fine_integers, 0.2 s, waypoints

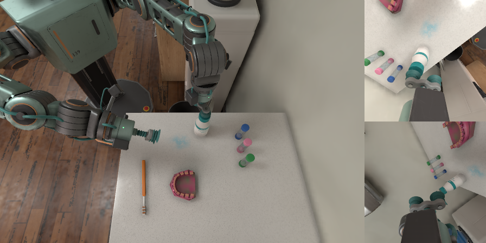R 710 -106 1112, 75 58 -32, -37 -3 -93, 40. L 714 66 1053, 7 -2 -100, -96 27 -7, 0. Camera 869 -188 1559, -29 32 -90, 71 70 2
71035,-10595,111241,-16308,10208,-4808,4000,71390,6612,105284,-18720,24678,-873,0

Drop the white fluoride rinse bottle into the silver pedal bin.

71003,-10578,111268,-16358,10189,-4784,4000,71302,6648,104299,-18733,24675,-817,0
